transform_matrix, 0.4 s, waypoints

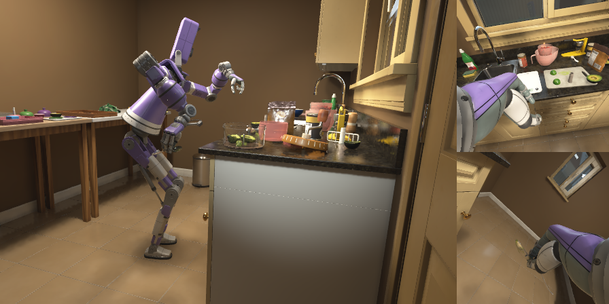R 167 -602 832, -23 -14 -96, -30 -93 21, 0, tips 15 40 124, 21 50 125, 4 49 125, -13 46 121. L 490 109 1111, -5 -42 -91, -99 12 0, 15, tips 15 -26 124, 15 -68 125, 6 -43 74, -10 -40 66. Base. Camera 417 -1944 1099, 1 98 -19, 100 -1 4
right matrix: 0.927 -0.299 -0.228 0.167 -0.335 -0.932 -0.141 -0.602 -0.171 0.207 -0.963 0.832; gripper: 0.000; thumb: 0.015 0.040 0.124; index: 0.021 0.050 0.125; middle: 0.004 0.049 0.125; ring: -0.013 0.046 0.121
left matrix: -0.113 -0.992 -0.047 0.490 -0.900 0.123 -0.419 0.109 0.421 -0.005 -0.907 1.111; gripper: 0.015; thumb: 0.015 -0.026 0.124; index: 0.015 -0.068 0.125; middle: 0.006 -0.043 0.074; ring: -0.010 -0.040 0.066
base: 0.000 0.000 0.000

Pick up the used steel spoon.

right matrix: 0.930 -0.289 -0.227 0.172 -0.325 -0.935 -0.141 -0.602 -0.172 0.205 -0.963 0.857; thumb: 0.015 0.044 0.123; index: 0.020 0.047 0.124; middle: 0.005 0.047 0.125
left matrix: -0.114 -0.992 -0.055 0.489 -0.899 0.127 -0.419 0.109 0.422 0.002 -0.907 1.111; thumb: 0.015 -0.025 0.124
